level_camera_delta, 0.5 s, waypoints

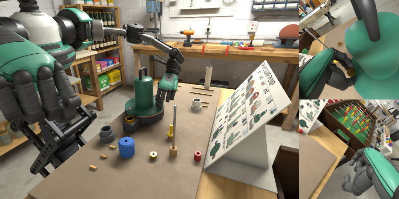R -147 130 204, 0 100 1, 94 0 -34, 14, tips 18 26 107, 17 68 108, 7 43 74, -10 41 66, -22 39 60. L 40 342 666, -17 99 -2, 29 6 95, 24, tips 15 -26 125, 24 -65 125, 6 -65 125, -10 -40 65, -22 -39 59. Base. Camera 1254, -1 43 90, 100 3 0

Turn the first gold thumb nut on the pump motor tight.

R500500499500500500501t500500500i500500500m500500499r500500500l500500500 L499500499498510500480t500497499i500508500m500507500r500500501l500500501 B500500500
